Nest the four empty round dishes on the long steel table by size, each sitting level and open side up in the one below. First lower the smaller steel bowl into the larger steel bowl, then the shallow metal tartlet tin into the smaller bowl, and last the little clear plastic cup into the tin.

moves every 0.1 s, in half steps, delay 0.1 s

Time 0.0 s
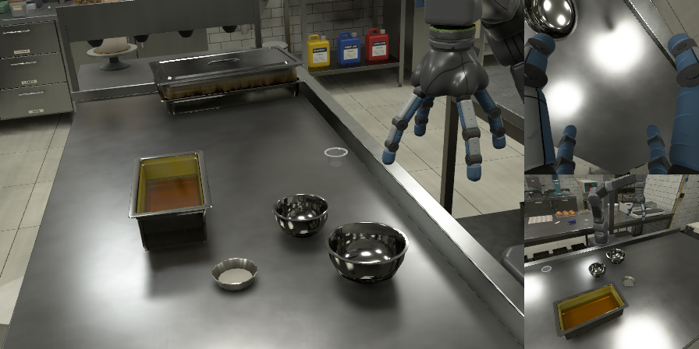C524 R561586458500600500518500402150t500414647i586500647m500586647r414500647e611561525

hold
R497508511t500506500i494500500m500494500r506500500
R489518528500496500500t500512500i489500500m500489500r511500500
R481532549500494500500t500511500i489500500m500489500r511500500
R474542565500492500500t500509499i490500499m500490499r510500499
R471548573500492500500t500506500i489500500m500489500r511500500
R470552578500492500500t500505500i489500500m500489500r511500500
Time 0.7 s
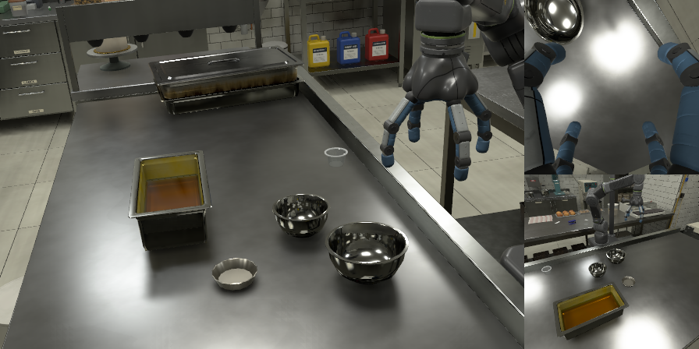C524 R559590464500600500521500402131t500427647i573500647m500573647r427500647e611563531

R469552579500492500500t500505500i488500500m500488500r512500500
R469552579500492500500t500507500i489500500m500489500r511500500
R470552581500492500500t500508500i489500500m500489500r511500500
R470552581500490500500t500508500i488500500m500488500r512500500
R470554581500490500500t500508500i488500500m500488500r512500500e501536558
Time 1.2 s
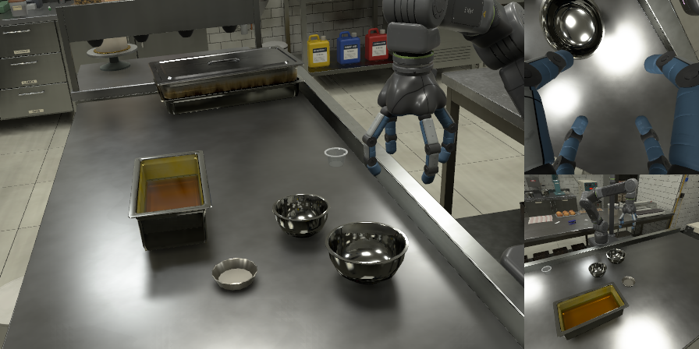C524 R552601479500600500526500403104t500437647i557500647m500557647r443500647e611567543

R470554581500490500500t500509500i488500500m500488500r512500500e498536555
R469554579500492500500t500509500i488500500m500488500r512500500e501536552
R470552578500492500500t500510500i490500500m500490500r510500500e503534548
R469552579501492501500t500512500i494500500m500494500r506500500e506534545
R470552581501492501500t500512500i496500500m500496500r504500500
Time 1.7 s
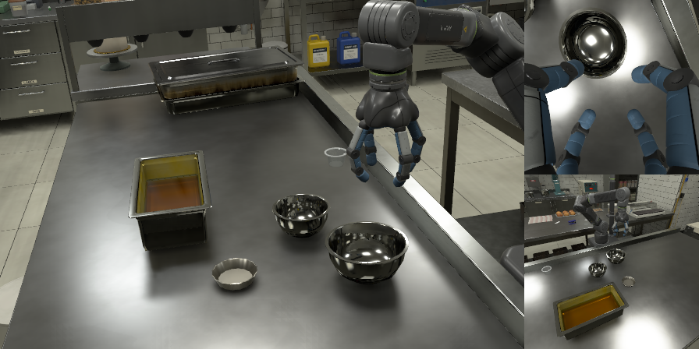C524 R546611495500600499532499405074t500450647i540500647m500540647r460500647e611574554

R470552581500492500500t500502499i497500499m500497499r503500499
R471552579500490500500t500507498i486500496m500486496r514500496
R470552578500490500500t500503500i499500500m500499500r501500500
R469554579501490501500i502500501m500502501r498500501
R469554579500492500500t500499500i504500501m500504501r496500501
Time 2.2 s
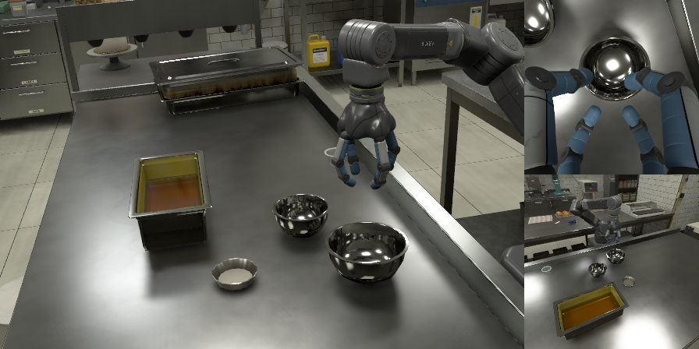C524 R540621510500600500538500408052t500462646i530500645m500530645r470500645e612581562

R469552579500492500500t500502501i504500501m500504501r496500501e501538533
R469552582500492500500t500502500i502500500m500502500r498500500e500540531
R469550582500492500500e498538530
R469548582501490501500e500536525
R467544583501490501500
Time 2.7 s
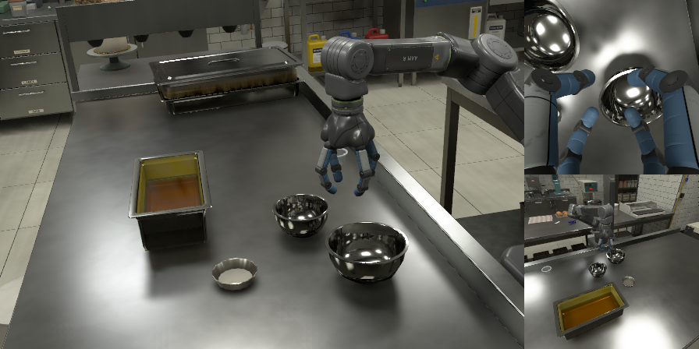C524 R533632526500600499543499410056t500464647i536500646m500536646r464500647e612588568

R469540582501490501500
R471536576500492500500
R479526558500494500500
R487516535
R494506517
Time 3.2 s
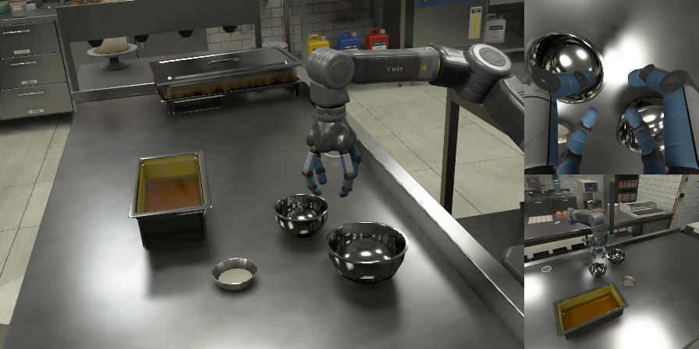C524 R527639541500600499549499413056t500464646i536500646m500536646r464500646e612594572

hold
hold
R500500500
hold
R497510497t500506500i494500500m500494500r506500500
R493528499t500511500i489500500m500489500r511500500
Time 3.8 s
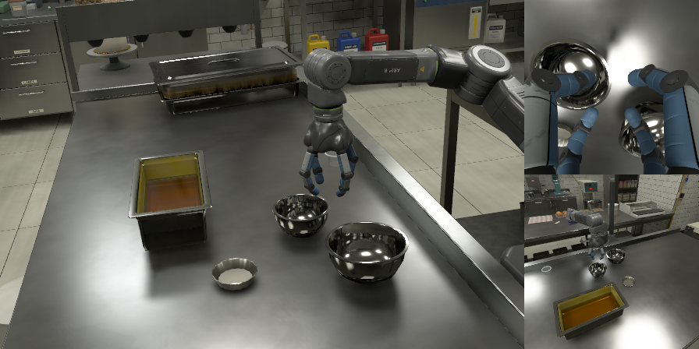C524 R526640543500600500549500413056t500464646i536500646m500536646r464500646e612594572

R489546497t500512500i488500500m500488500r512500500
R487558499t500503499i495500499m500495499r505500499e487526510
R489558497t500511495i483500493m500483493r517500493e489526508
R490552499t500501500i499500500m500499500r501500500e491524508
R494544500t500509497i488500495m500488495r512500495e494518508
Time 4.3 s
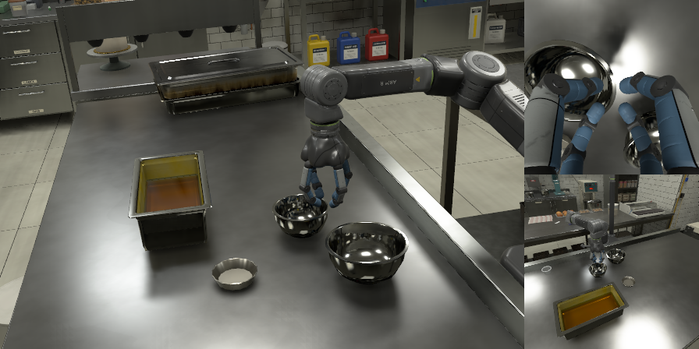C524 R524649543500600500549500413026t500478644i520500644m500520644r480500644e610598573

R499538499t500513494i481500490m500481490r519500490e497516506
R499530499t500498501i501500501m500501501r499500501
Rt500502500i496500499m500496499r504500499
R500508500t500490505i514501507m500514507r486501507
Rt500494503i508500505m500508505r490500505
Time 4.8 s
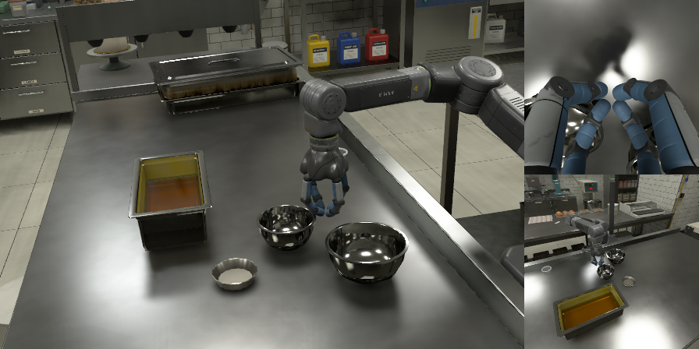C524 R524655543500600500549500413014t500483643i513500642m500513642r488500642e609601575

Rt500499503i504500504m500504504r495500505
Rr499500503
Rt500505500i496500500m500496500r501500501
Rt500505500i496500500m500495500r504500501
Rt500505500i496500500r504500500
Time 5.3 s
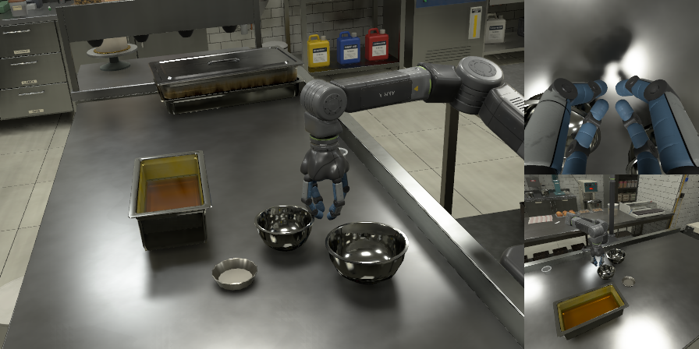C524 R524656543500600500549500413019t500482647i517500646m500517646r484500646e610601575

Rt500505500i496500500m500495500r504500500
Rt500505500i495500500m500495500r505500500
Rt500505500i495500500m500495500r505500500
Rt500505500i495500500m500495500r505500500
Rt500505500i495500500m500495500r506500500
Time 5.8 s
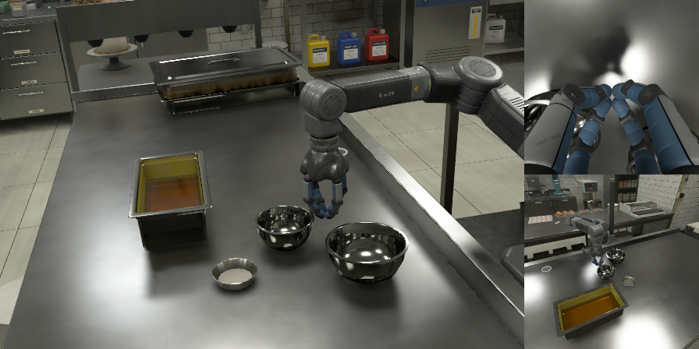C524 R524656543500600500549500413005t500490647i511500647m500511647r490500647e610601575

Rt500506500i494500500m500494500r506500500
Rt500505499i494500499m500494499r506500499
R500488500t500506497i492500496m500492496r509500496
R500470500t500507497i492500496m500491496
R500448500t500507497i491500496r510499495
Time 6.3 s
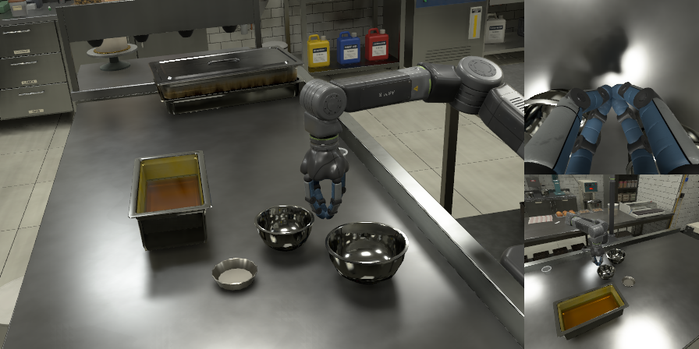C524 R524655543500600500549500413001t500492648i509500648m500509648r491501649e610601575

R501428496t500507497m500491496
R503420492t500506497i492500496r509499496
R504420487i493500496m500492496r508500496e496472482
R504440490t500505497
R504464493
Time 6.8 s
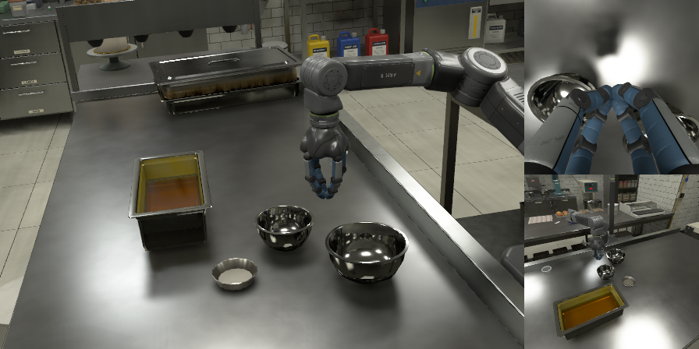C524 R524641541500600500549500413000t500493648i509501648m500509649r491501649e610595572

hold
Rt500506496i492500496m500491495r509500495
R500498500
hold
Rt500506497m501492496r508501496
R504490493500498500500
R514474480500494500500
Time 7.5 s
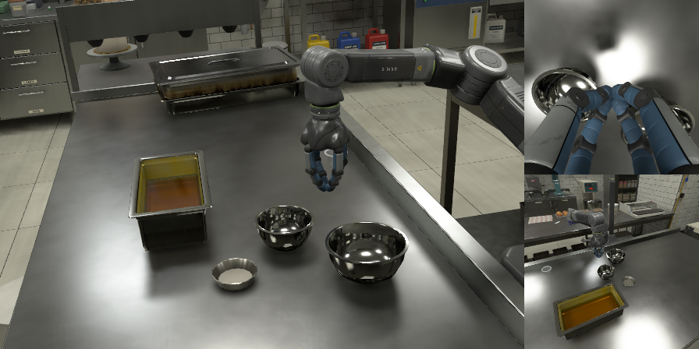C524 R525638541500600500549500413001t500492647i509500648m500509648r491501648e609594571

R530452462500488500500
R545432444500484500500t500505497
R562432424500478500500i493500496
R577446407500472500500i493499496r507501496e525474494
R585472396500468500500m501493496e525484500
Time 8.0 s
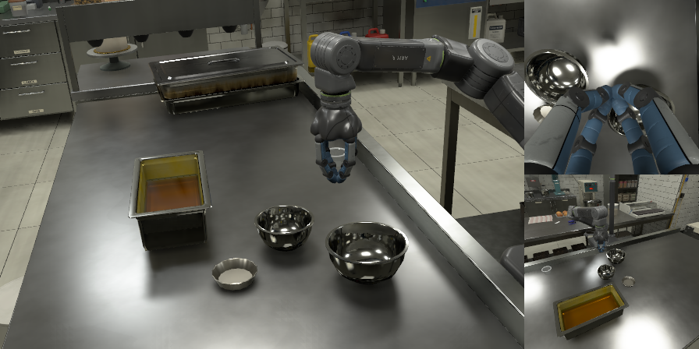C524 R531629533500600500556500417001t500492647i509500648m501509648r491501648e612589569

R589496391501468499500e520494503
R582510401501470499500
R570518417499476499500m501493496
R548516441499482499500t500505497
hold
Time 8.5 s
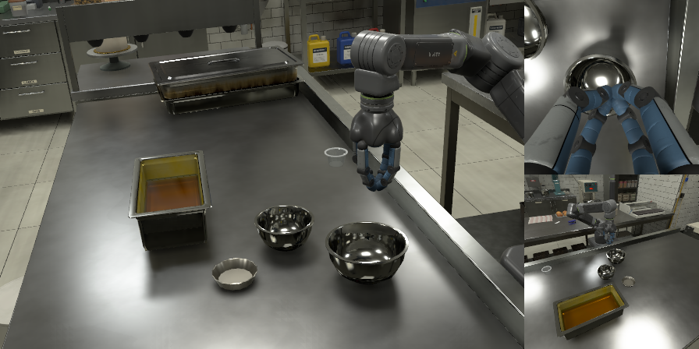C524 R547627514500600501572501430001t500492647i509500648m501509648r491501648e616587570

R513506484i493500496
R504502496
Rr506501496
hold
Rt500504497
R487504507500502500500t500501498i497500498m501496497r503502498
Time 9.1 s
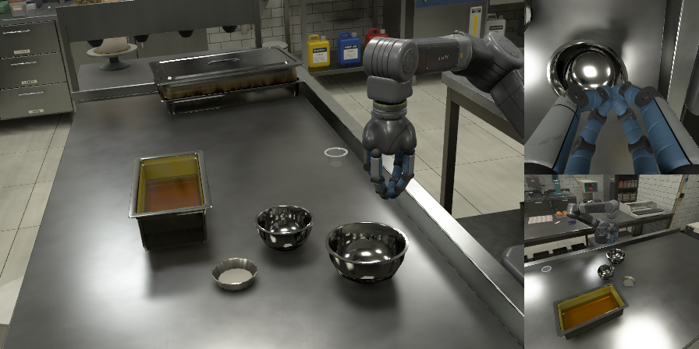C524 R551628510500600500575500433001t500492647i509500647m501509648r491501647e617587570

R472508517500506500500t500492499i506500499m501506498r493501499
R446516534500510500500t500483500i516500500m501516499r483501500
R421522551500514500500t500482500i517500500m501518500r481501500
R401528562500518500500m500514501r486500501e455518491
R388532569500520500500t500495500i506500500e446524489
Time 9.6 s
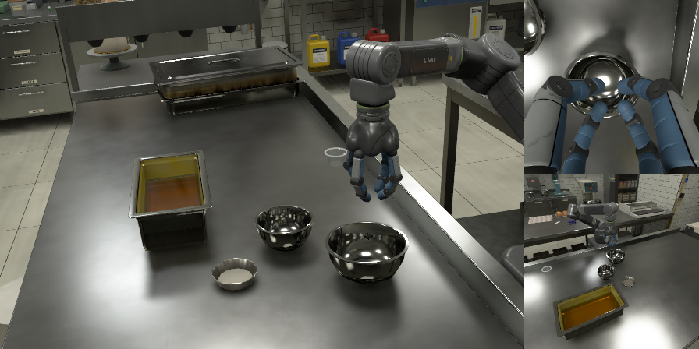C524 R542631515500600500571500429032t500475646i523500647m502523646r476502647e614588569

R385536572501520501500m499502500r499499500e441528486
R385538572501520501500t500501500m499500500
R398538565501518501500
R414534555501514501500i499500500
R439524538501510501500t500501500m500499500r501499500
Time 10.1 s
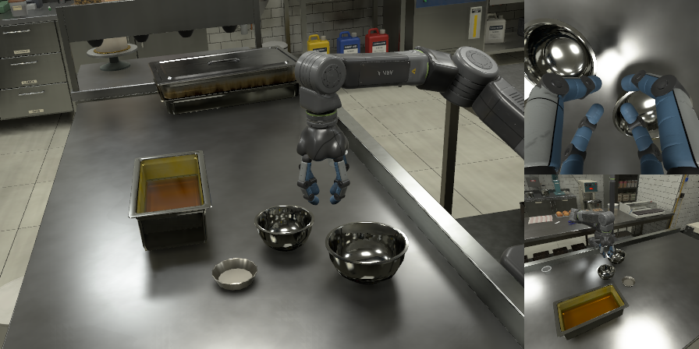C524 R520638528501600500561499421037t500473646i526500647m501526647r473501647e603593566

R465514521
Ri499500500m499499500r502499500
hold
hold
hold
R500518500t500502501i498500500m500497500r502500500
